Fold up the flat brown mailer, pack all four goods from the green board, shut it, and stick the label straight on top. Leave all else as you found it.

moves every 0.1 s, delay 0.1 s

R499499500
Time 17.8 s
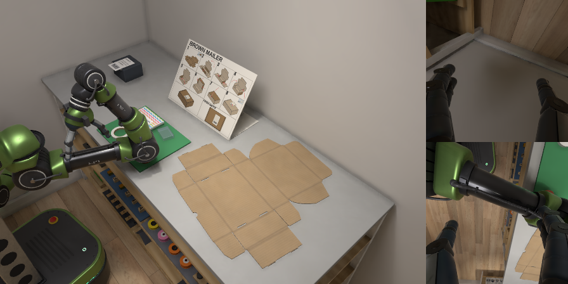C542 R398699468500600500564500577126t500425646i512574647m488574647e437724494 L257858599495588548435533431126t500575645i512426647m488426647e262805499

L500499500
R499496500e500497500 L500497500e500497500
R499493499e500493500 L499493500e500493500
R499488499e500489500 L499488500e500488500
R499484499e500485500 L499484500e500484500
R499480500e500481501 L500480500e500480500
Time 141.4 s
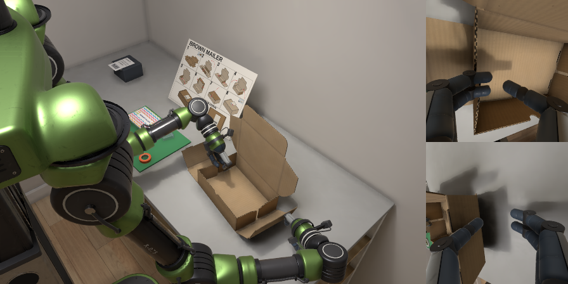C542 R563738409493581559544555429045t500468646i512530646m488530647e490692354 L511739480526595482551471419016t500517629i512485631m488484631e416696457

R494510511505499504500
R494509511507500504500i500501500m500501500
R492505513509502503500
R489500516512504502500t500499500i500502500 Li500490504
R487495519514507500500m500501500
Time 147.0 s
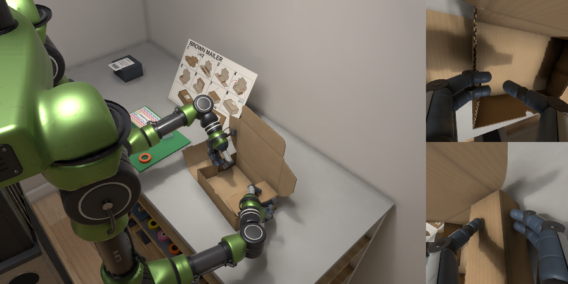C542 R544737439544558569544553427046t500468645i512529646m488534646e452699348 L511739480518595476553470421016t500517629i512484631m488484630e420694459

R496504504484503483500t500504499m500492499 L499503500501501497500
R496506504482502483500i500498500 L499503500501501497500
R496506505482501483500t500503500i500498500 Lm500498502
R496507504481501484500m500496500 Lm500498502
R496508504480500485500t500499500i500501500m500499500
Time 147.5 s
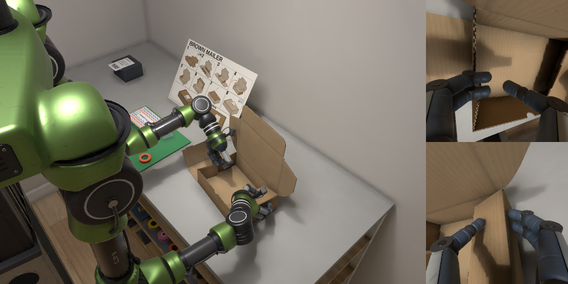C542 R543739440560561553551522417038t500473644i512526646m488530646e449699346 L511739480521595478552470420016t500517629i512484631m488484630e419695459

R497509504480500486500t500499501i500500501m500500501
R498510502481500488500t500504500i500496500m500497500
R500510500483500489500t500509498i500491498m500493499
R501509498485500491500t500513496i500486496m500489497 Li500498501
R501508497489500494500i500486496m500491498
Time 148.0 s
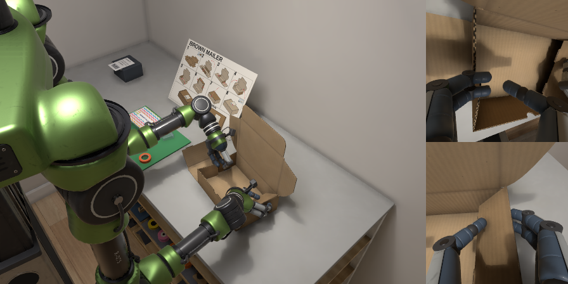C542 R543742441570560537552491415032t500477644i512526646m488526646e450699346 L511739480521595478552469420016t500517629i512484631m488484630e419695459

R501508497493500497500t500510497i500484496m500491498
R500507497t500507499i500484497m500492499
R500506497500500501500t500506499m500493499 Lm500497502
R500505497502500502500t500506499i500485496m500494499
R501506496503500503500t500507498i500485496m500494499
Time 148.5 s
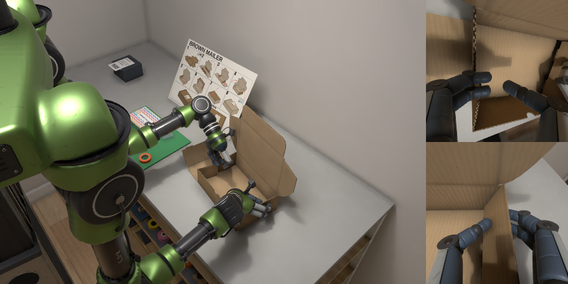C542 R544743439572560534552486416020t500483643i512521645m488519645e451699346 L511739480521595478552469420016t500517629i512484631m488484630e419695459

R501506496503500503500t500508498
R501507496503500503500
R501508496502500503500t500509498i500488497 L499503499
R502508495502500503500
R502508495t500509497 Li500499502
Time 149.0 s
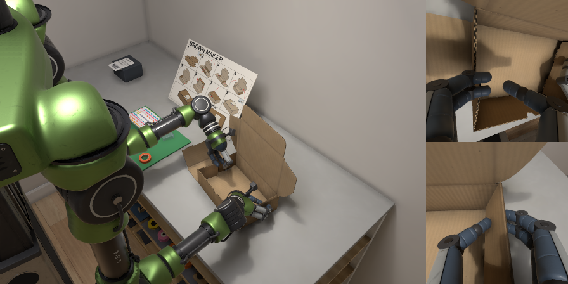C542 R544744438571561537552491415016t500483643i512517645m488516644e450699346 L511739480522595477552469420016t500517629i512484631m488484631e419695459

R502509496501500502500
Rt500510497i500491497
R501508497
Li500498501
Rt500508497
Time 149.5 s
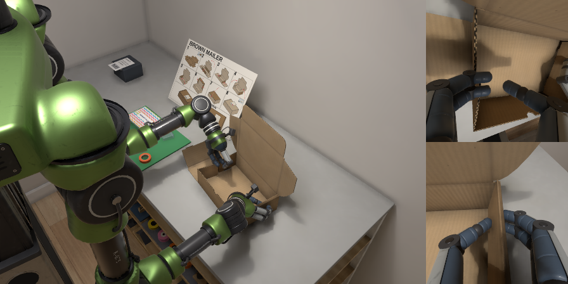C542 R545745438570561538552493415014t500485643i512515645m488515644e450699346 L511739480522595477552469420016t500517629i512485631m488484631e419695459

hold
L499503499
hold
Rt500515494i500486495m500493498 Li500498500
R500505498t500520491i500482493m500488496
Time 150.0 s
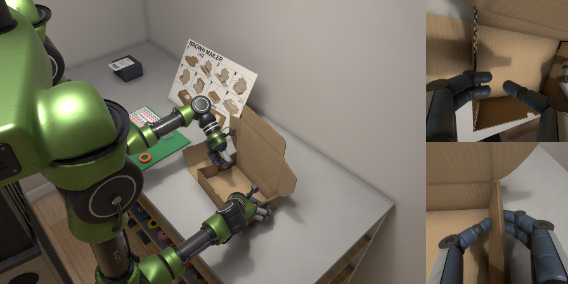C542 R545745438570561538552493415013t500485643i512515644m488515644e450699346 L511739480522595477552469420016t500517629i512484631m488484631e419695459

Rt500521490i500482492
Rt500522490i500480492m500488496 Li500498501
Rm500488496
hold
Ri500480491
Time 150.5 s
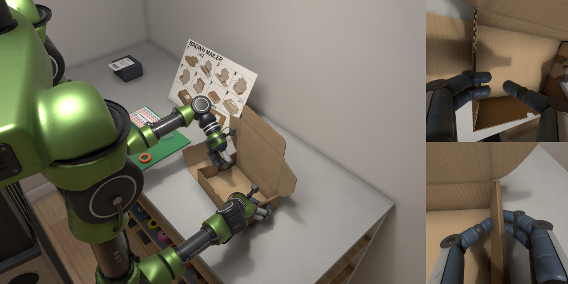C542 R545745438570561538552493415009t500487642i512514644m488513644e450699346 L511739480521595477552469420016t500517629i512484631m488484631e419695459

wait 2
R500506498501500501500t500518491i500482492m500490496
R499508498501500502500t500516493i500483493m500491497
R499510498t500515494i500484494m500493498
R499512499t500514494i500485494
R499515499t500513495i500486495m500494498
R499518499 Li500499501
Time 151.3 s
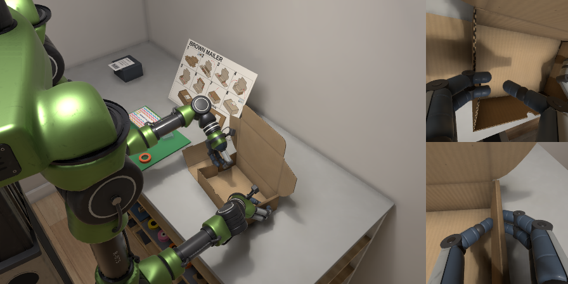C542 R545745438570560538552494415008t500488642i512514644m488513644e450699346 L511739480522595477552469420016t500517629i512484631m488484631e419695459

R499520498i500489496m500492497
R499521498
R499521498m500493497
R499522498t500507497i500489497
hold
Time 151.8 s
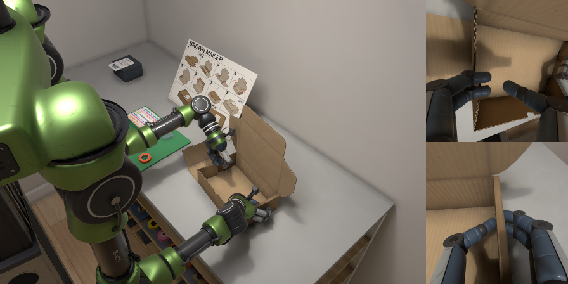C542 R545747438570562536550493414004t500492641i512514644m488513644e451699347 L511739480522595477551469420016t500517629i512483631m488484631e419694459

hold
Rt500509497i500487496m500491498 Li500501500
Li500501500
hold
hold
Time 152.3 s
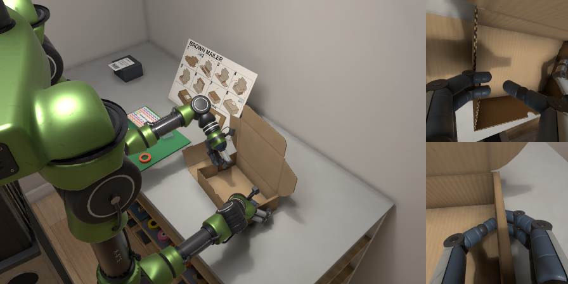C542 R545748438569563534550493414004t500492641i512514645m488513645e451699347 L511739480522595477551469420016t500517629i512484631m488484631e419695459

Li500499500
hold
R499512499t500504498i500493498m500495498
R499504498502496498500t500501500i500499500m500499500 Lm500498501
R500501498t500499500i500501500m500501500
R500500498502497497500t500497500i500503500m500503500
Rt500496500i500503500m500504500
Rt500489501i500508500m500509500
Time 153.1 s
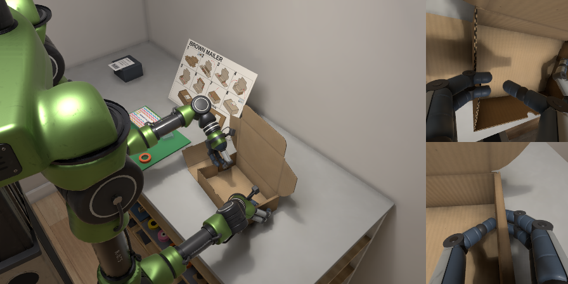C542 R545748438569563535551492414009t500490642i512517646m488516645e451700347 L511739480521595477552469420016t500517629i512485630m488484630e419695459

Rt500485502i500511500m500511501
Rt500486502i500509500
Rt500491502
Rt500495502m500503501 Li500498502
Rt500490502i500508501m500509501
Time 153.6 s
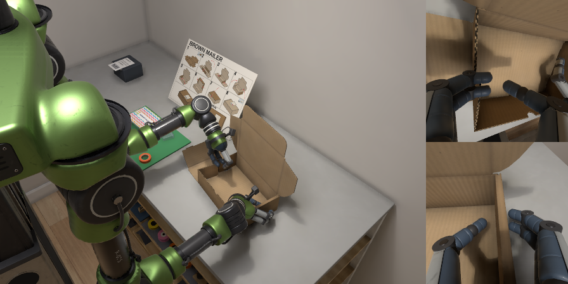C542 R545748438570562536551492415036t500473644i512527646m488526646e451699346 L511739480522595477552469420016t500517629i512485630m488484630e419695459

Rt500490501i500508501
Rm500507500 Lm500498502
hold
Li500497502
hold
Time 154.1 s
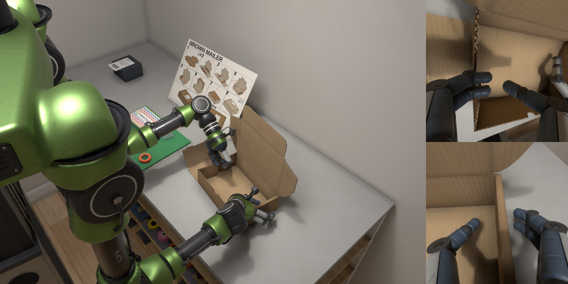C542 R545748438570562536551492415055t500463646i512535647m488535647e451699346 L511739480522595477552469420016t500517629i512484631m488484631e419695459

R500501499t500498500i500503500m500503500
R500497499
R499493499m500502500
R499490499
R500490499 Lm500498501
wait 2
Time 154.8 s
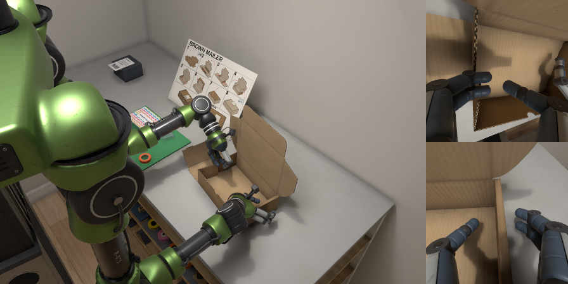C542 R545745438570561537552492415059t500462646i512537647m488537647e450699346 L511739480521595478552469420016t500517629i512484631m488484631e419695459

R499499500
hold
hold
Li500498501m500498500
hold
R499499499
hold
Li500497501m500498501
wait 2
R501500499t500502500i500498500m500499500
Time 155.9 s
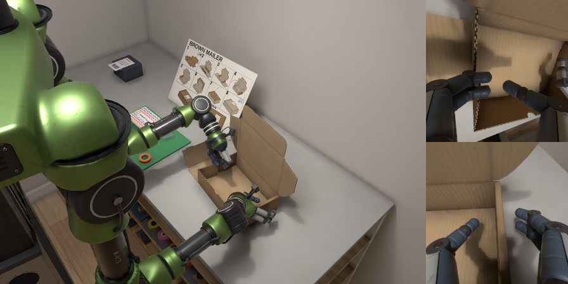C542 R545744437570561537552493415059t500462646i512537647m488537647e450699346 L511739480522595477552469420016t500517629i512484630m488484630e419695459

R502500499t500506499i500495499m500496499
R502500499t500505500i500495500m500495500 Li500498502m500499501
Rt500505500i500495500m500495500
R500501499t500505500i500495500m500496500
Rt500505500i500495500m500495500
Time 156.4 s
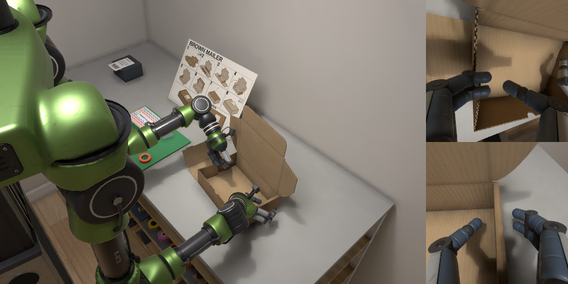C542 R545744437570561537552493415047t500468646i512531647m488532646e450699346 L511739480522595478552469420016t500517629i512484630m488484630e419695459

R500501500t500505500i500495500m500495500
R499501500t500505500i500495500m500492500 Lm500499502
R499501500t500505500i500495500m500496500
R499502500t500505500i500495500m500492500
Rt500505500i500495500m500496500
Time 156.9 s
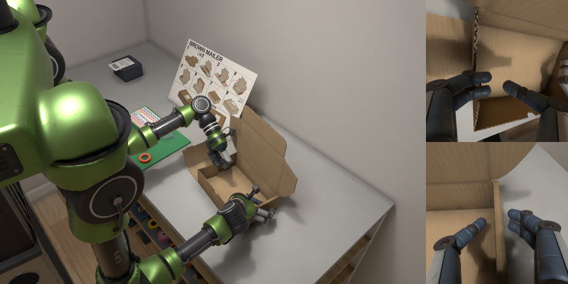C542 R545745437570561537552493415032t500476645i512524647m488524646e450699346 L511739480522595478552469420016t500517629i512484631m488485631e419695459

Rt500505500i500495500m500492500 Lm500498501
R500501500t500505500i500495500m500496500
Rt500505500i500491500m500492500
R500501500t500505500i500495500m500496500
R499501500t500505500i500495500m500496500
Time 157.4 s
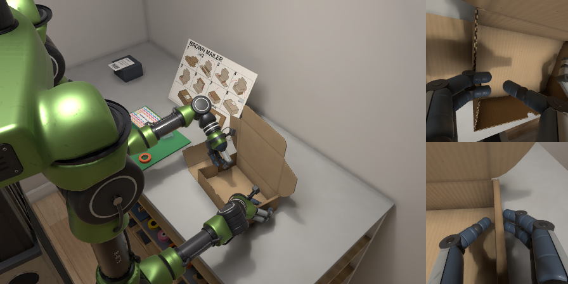C542 R545746437570561537552492415015t500483645i512515647m488515646e450699346 L511739480521595477552469420016t500517629i512484631m488485631e419695459

R499501500t500505500i500495500m500495500 Li500499502
R499501500t500505500i500495500
Rt500505500i500499500m500495500 Lm500497501
Rt500505500m500501500 Li500498501
Rt500504498i500495498m500497499
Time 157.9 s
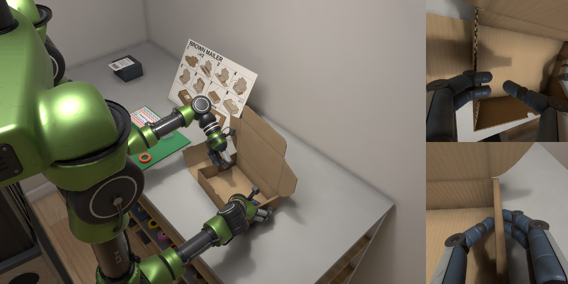C542 R545746437570561537552493415007t500489646i512514647m488512647e450699346 L511739480522595478552469420016t500517629i512485631m488484631e419695459

Rt500508496i500490497m500493497
Rt500511494i500487495m500488495
Li500497501
R499501499501500500500i500488495 Lm500498501
R499503500501500501500m500490496
R499505500
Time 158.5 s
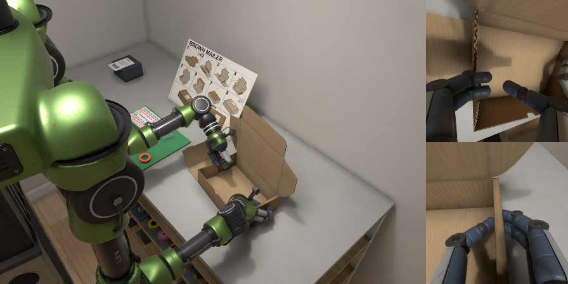C542 R545746437570561538552493415005t500490645i512512647m488511646e450699346 L511739480521595477552469420016t500517629i512484631m488484631e419695459

R499506500501500501500
R499509499
R499511499
R499514499
R499517500
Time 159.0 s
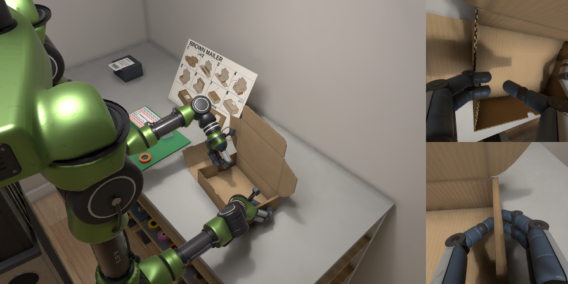C542 R546747437570561538552494415004t500490644i512512646m488511646e450699346 L511739480522595477552469420016t500517629i512484631m488484631e419695459

R499519499
R499521499
R499521499
hold
Li500500501
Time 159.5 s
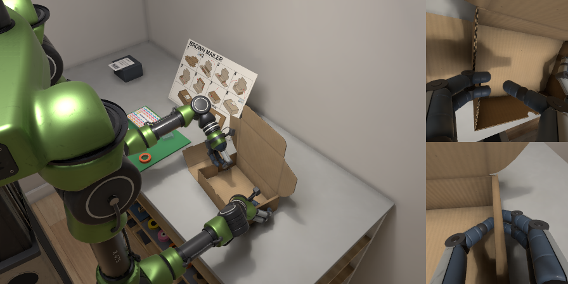C542 R545748437569563537551494414004t500490644i512512646m488511646e451699347 L511739480522595477551469420017t500517629i512483631m488484630e419694459

Li500500501
Li500501500
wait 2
R499513500t500506498i500494498m500495498 L499501501501500498500
R499508500t500501500i500499500m500499500 L498498503503501496500
R499504500t500499500i500501500m500501500 L498494504505499492500i500500499
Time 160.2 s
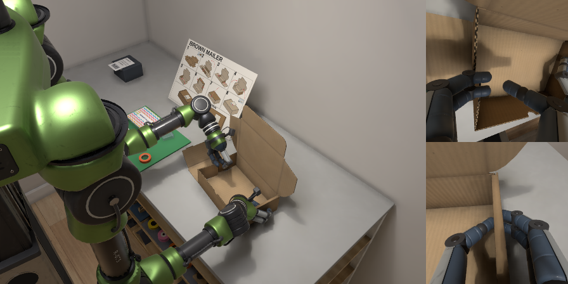C542 R545748437568564536551494414005t500490644i512512646m488511646e451699347 L511739480523595478551469420016t500517629i512484631m488484630e418695458

R499500500t500497500i500503500m500503500 L499490503507497489500m500498502
R500497500t500496500i500504500m500504500 L499483501508496488500m500500501
R500495500t500491500i500508500m500508500 L499477500507496488500m500501499
R500494499504500498500i500506500 L499475499507496489500
R500493499505500499500t500493501 L499478499506497490500m500501499
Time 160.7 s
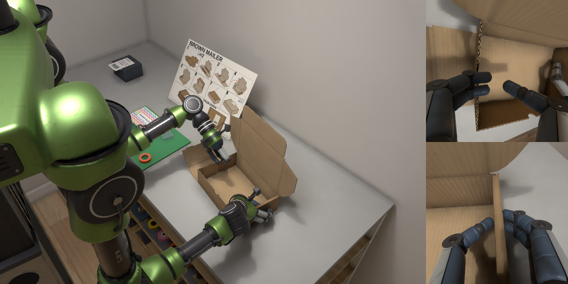C542 R545747437568563537552495415018t500483645i512518647m488517646e450699346 L511733482537592488549469419017t500517629i512484630m488483631e410698453

R499495499504500500500 L499485499504497493500
hold
R499498500
hold
hold
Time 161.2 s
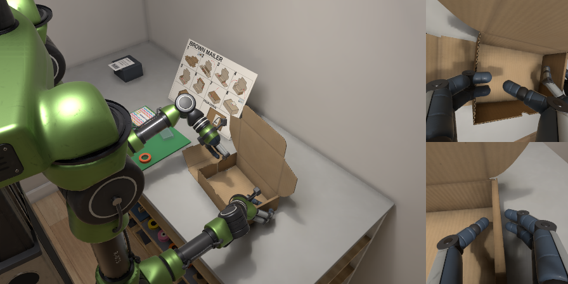C542 R545746437568561540552498414026t500478646i512521647m488521647e450699346 L511728482544589493550469419016t500517629i512484630m488484631e408698451

hold
Lt500502503i500498503m500498502
Lt500515512i500486512m500486511
Lt500536518i500465518m500465518
Lt500549514i500453514m500453514
Lt500542505i500457505m500457505
hold
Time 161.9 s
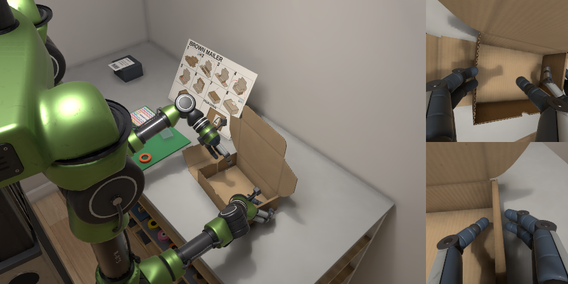C542 R545746437568561540552498414026t500478646i512521647m488521647e450699346 L511729482544589493550469419096t500558649i512445649m488445649e408698451

Lt500511497i500487497m500488497
hold
Lm500498499
R498493499499500504500 L496500505501500500500t500492500i500508500m500508500
R496482498496500510500 L491499516502500501500t500488500i500512500m500513500
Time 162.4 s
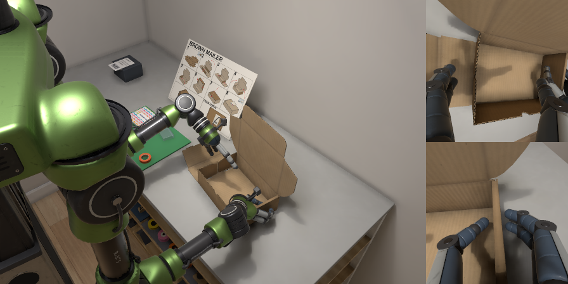C542 R545746437568561540552498414026t500478646i512521647m488521647e450699346 L511729482544589493550469419126t500575645i512426646m488427646e408698451

R494472497494500515500t500505500i500495500m500495500 L487499523503500501500t500488500i500512500m500512500
R494469496492500515500 L486499525503500501500t500490499i500511499m500511499
R494470496492500514500t500505500i500495500m500495500 L486500523t500489500i500511500m500511500
R494472497492500513500t500503499i500497499m500498499 L487500522502500501500t500489500i500512500m500512500
R493475500493500513500t500508497i500493498m500494498 L488500520502500502500t500488500i500512500m500513500
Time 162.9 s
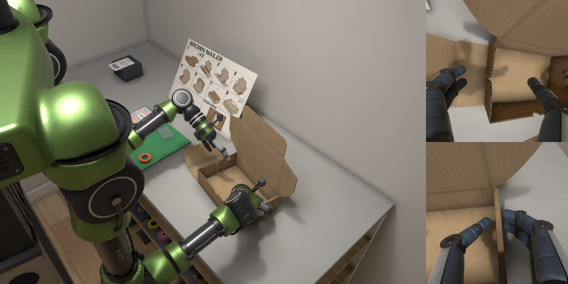C542 R543736436555576534552500415016t500483646i512516647m488516647e454699349 L507729490543590496550472418093t500556646i512445647m488446646e408698453

R490479504494500513500t500505500i500495500m500496500 L488500520502500502500t500489500i500512500m500512500
R487482509495500514500 L488500520502500502500t500489500i500512500m500512500
R486485512495500514500m500498501 L488500520502500501500t500488500i500512500m500512500
R483490519496499515500t500505498i500495499m500496499 L487500523502500501500t500488500i500512500m500511500
R477499530497499516500t500500501i500499500m500498500 L484500529503500502500t500495500i500505500m500505500
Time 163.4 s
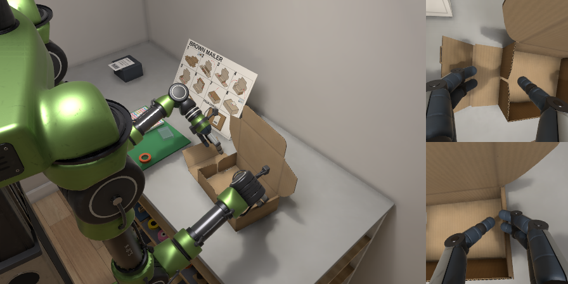C542 R538728439540587528552503415006t500488645i512511647m488512646e461699355 L502729499542591498550475417059t500539646i512463647m488464647e408697456

R475513535497499516500t500499500 L481500534503500502500t500495500i500505500m500504500
R478528532496499515500 L479500537503500502500t500496499
R484540524496499514500t500499500 L479502538502500503500t500489498i500508499m500508499
R489547516495498512500i500501500 L480503538501500503500t500496499i500503499m500503499
R494546510496499509500 L482505537500500503500t500501500i500499500m500499500
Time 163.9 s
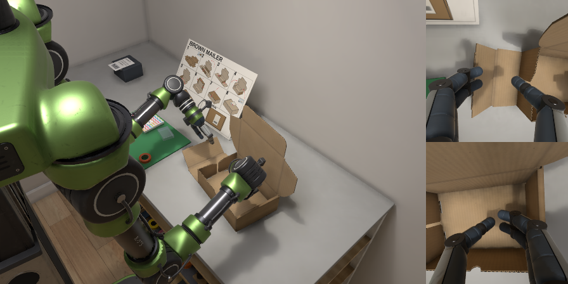C542 R530737451520595523552510415005t500488645i512510646m488510646e468697363 L495729513539592501551479416040t500528645i512471646m488472646e410696462

R496540506497499506500 L483507536498501503500t500504501
R498531502 L484510535497501503500i500498501
R499521500 L486511533496501504500m500499500
R499513500500500501500 L488514531494501504500
R499508499m500501501 L490516529493502504500
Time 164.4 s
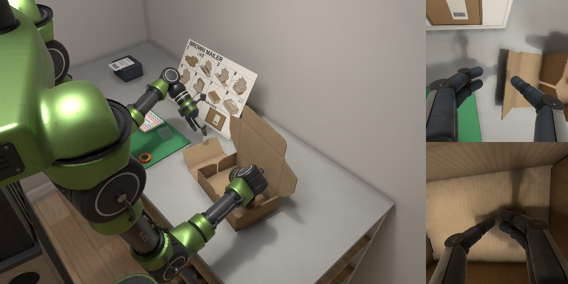C542 R529751453513597520552510415005t500488645i512510646m488509645e470697366 L488733528535594497551478417045t500531645i512470647m488469646e414692473

R499508499m500502502 L493518525493502503500
Rm500503503 L496518517494501503500
L498518509495501502500
R498507500m500505504 L501518501496501501500
L503518497496501500500
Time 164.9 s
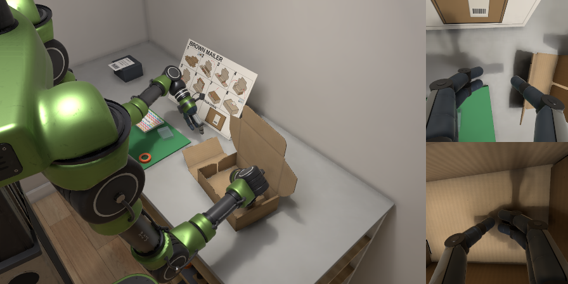C542 R529751453512597520552510415004t500488645i512511646m488508644e470696366 L486741536531594487550473418045t500531645i512470647m488470646e417687483

Rm500506505 L504518494496500500500
Rm500507505 L505514493497500500500
Rm500507506 L506507490
Rm500508506 L507501488
Rm500509506 L506497489
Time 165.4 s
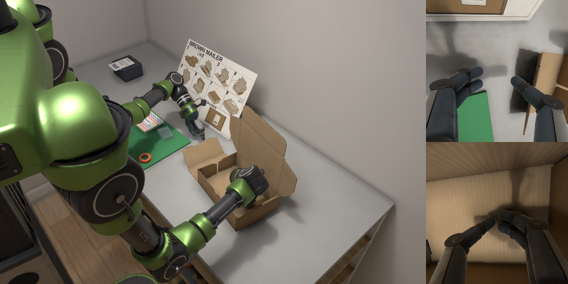C542 R529751453512597519552510415004t500488645i512511646m488508645e471696366 L488746533531594483549469419045t500531645i512470647m488470646e418687483

L507493489
L509488486499500499500
Rm500510506 L512488481497500499500
Rm500511506 L513492478496500498500
L513500478495500497500t500498500i500502499m500501500
